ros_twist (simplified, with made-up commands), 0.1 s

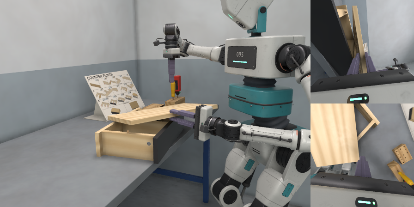R 360 -291 248, 0 0 -100, 0 -100 0, 0. L 474 19 145, 52 -85 6, -3 6 100, 21. Base. Camera 846 972 420, -29 -93 -21, -95 30 -3

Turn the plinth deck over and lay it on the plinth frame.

right_twist: {linear: {x: 0.000, y: 0.000, z: 0.000}, angular: {x: 0.00, y: 0.00, z: 0.00}}
right_gripper: {position: 0.000}
left_twist: {linear: {x: -0.017, y: 0.009, z: -0.015}, angular: {x: 0.02, y: 0.08, z: -0.06}}
left_gripper: {position: 0.000}
cmd_vel: {linear: {x: 0.000, y: 0.000}, angular: {z: 0.00}}
